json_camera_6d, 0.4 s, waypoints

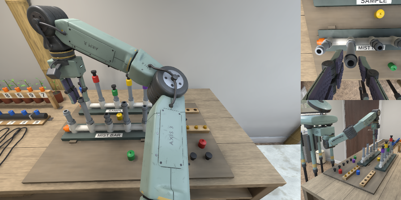R -269 -12 476, 0 82 58, 100 0 0, 29. Base. Head 0 35. Camera 488, 0 -81 -58
{"arm": {"position": [-0.269, -0.012, 0.476], "rotation": [0.002, -0.577, 0.817, 1.000, 0.002, -0.002], "gripper": 0.029}, "base": [0.000, 0.000, 0.000], "head": [0.003, 0.618]}

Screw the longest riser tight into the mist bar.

{"arm": {"position": [-0.269, -0.012, 0.476], "rotation": [-0.516, -0.496, 0.699, 0.857, -0.299, 0.420], "gripper": 0.015}, "base": [0.000, 0.000, 0.000], "head": [0.004, 0.616]}
